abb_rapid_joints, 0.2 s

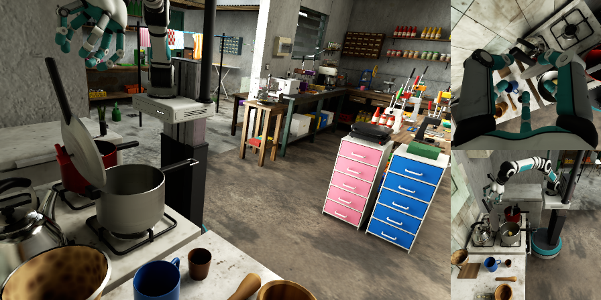R joints -48 36 50 -27 71 -129, 631 480 499, 58 0 -82, -82 -1 -58, 74, tips 0 -45 146, 43 -14 146, 26 37 146, -27 37 147, -43 -14 147. Torso joints 814. Camera 904 1141 552, -72 -59 -37, -66 75 9
MoveAbsJ [-48.3,35.8,49.6,-27.0,71.4,-129.0], vmax, fine, tool0;
g_MoveTo 74.5;
Set_thumb [0.0,-45.1,146.3];
Set_index [43.4,-14.1,146.4];
Set_middle [26.4,36.7,146.2];
Set_ring [-26.7,36.7,146.6];
Set_little [-42.6,-13.6,146.6];
Set_torso [814.4];

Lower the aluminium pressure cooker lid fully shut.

MoveAbsJ [-47.3,38.7,43.6,-27.3,72.6,-130.3], vmax, fine, tool0;
Set_thumb [0.0,-45.2,146.3];
Set_index [43.1,-14.1,146.4];
Set_middle [27.0,37.0,146.1];
Set_ring [-26.9,36.1,146.6];
Set_little [-43.0,-13.6,146.5];
